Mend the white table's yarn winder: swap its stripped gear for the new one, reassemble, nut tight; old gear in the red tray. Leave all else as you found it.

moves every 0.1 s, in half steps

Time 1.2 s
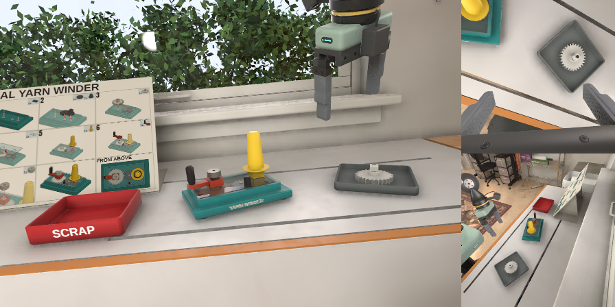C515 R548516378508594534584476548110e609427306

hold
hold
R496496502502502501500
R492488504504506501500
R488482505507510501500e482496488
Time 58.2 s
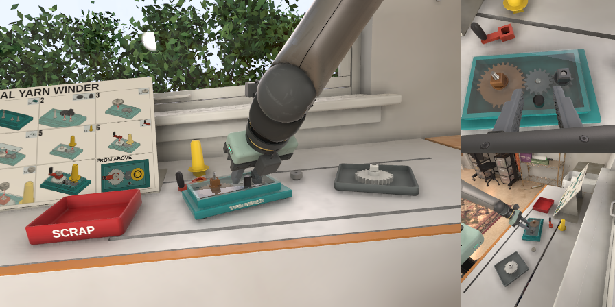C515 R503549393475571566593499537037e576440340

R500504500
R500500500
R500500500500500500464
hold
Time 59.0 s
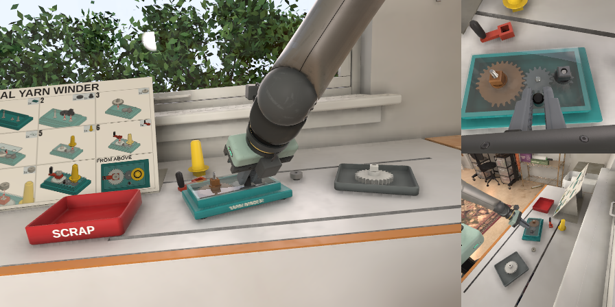C515 R503550393475571566593499537013e576440340

R500474500
R500468500
R500466500
R500470500
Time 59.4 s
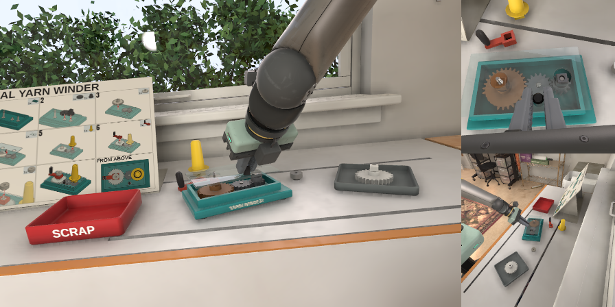C515 R503544393475571566593499537013e578437335

R498478499
hold
hold
hold
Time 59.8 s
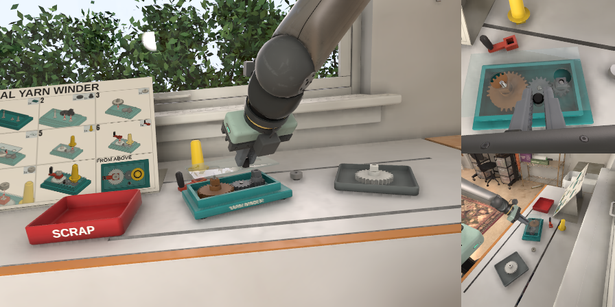C515 R503540392475571566593499537013e579436333

R504484508
R509472520
R520478542
R528492564
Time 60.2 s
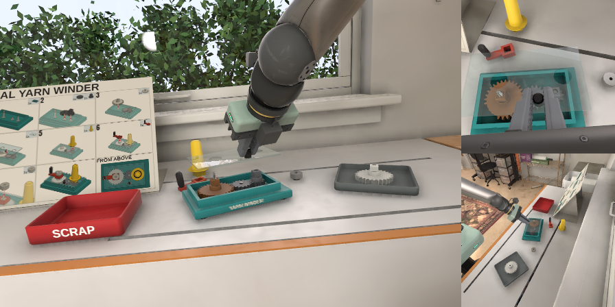C515 R505536397475571566593499537013e582435331

R535506578
R537516582e519518544
R537522584500502503500
R538526583
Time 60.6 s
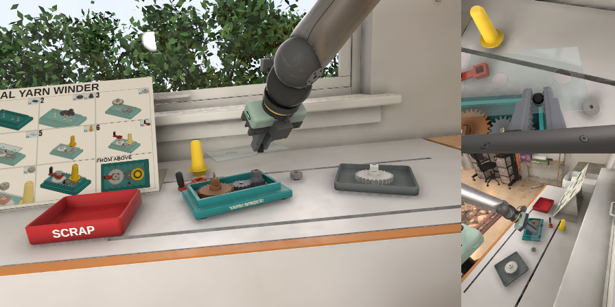C515 R513540416475571566593500536013e585438340

R535530580
R535534580
R533540576
R531546567500502500500
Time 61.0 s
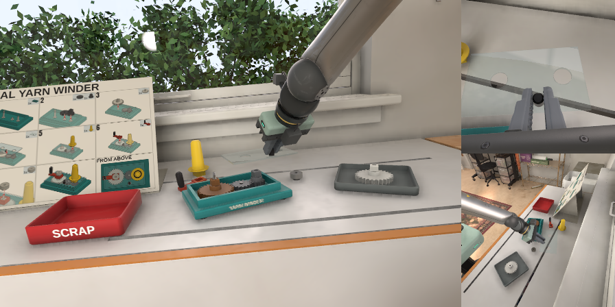C515 R521548433474571566593500536013e588446352

R522548549
R513544529
R505532512
R500520503
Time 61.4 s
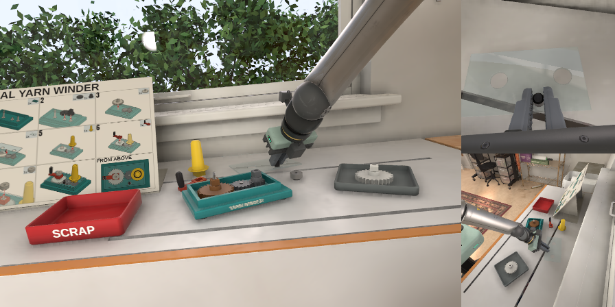C515 R524557441475571566594500535013e589453360

R500510500
hold
hold
R500502500500500500523
